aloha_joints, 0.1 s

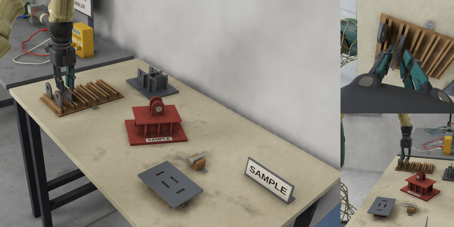R joints 134 2 28 112 -40 -33 -12, 649 -3 83, 0 0 -100, 92 -40 0, 26. Torso joints 665. Base. Camera -286 -851 708, 79 34 -51, 44 -90 8
[2.344, 0.027, 0.480, 1.953, -0.697, -0.574, -0.214, 0.23, 0.665, 0.000, 0.000, 0.000]

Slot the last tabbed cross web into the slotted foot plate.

[2.320, 0.011, 0.467, 1.950, -0.707, -0.545, -0.213, 0.23, 0.665, 0.000, 0.000, 0.000]
